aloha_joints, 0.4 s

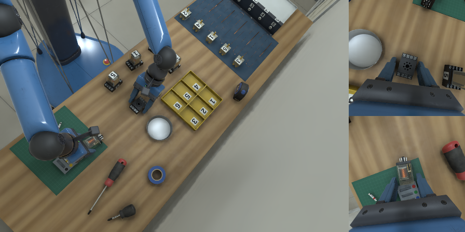R joints 23 22 61 18 -87 75, 534 -335 32, 6 31 -95, 99 -17 1, 50. L joints -24 29 43 30 -60 107, 551 -95 20, 5 -50 -87, -99 -11 0, 56. Torso joints 781. Camera 727 -365 847, -5 37 -93, 73 65 22
[-0.411, 0.512, 0.747, 0.524, -1.045, 1.874, 0.60, 0.401, 0.378, 1.065, 0.310, -1.513, 1.311, 0.53, 0.781]

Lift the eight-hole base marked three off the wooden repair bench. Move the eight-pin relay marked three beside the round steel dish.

[-0.410, 0.515, 0.741, 0.524, -1.043, 1.873, 0.00, 0.402, 0.383, 1.058, 0.310, -1.512, 1.313, 0.26, 0.781]
